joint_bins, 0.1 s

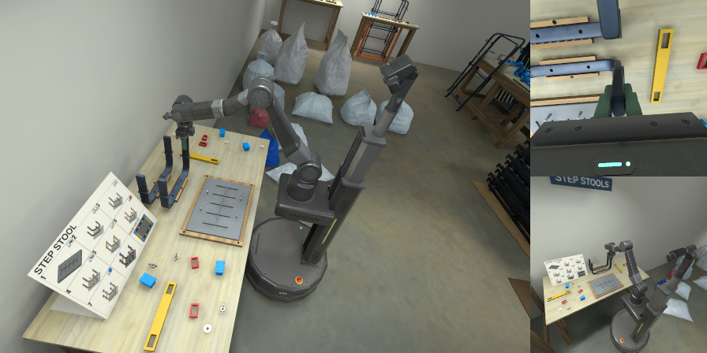R joints -4 47 60 0 73 4, 675 -23 178, 0 0 -100, 0 -100 0, 17. Torso joints 410. Base. Camera 282 1011 1047, -2 -73 -68, -98 -13 16

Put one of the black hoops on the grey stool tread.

128 125 127 128 133 128 0 128 128 128 128
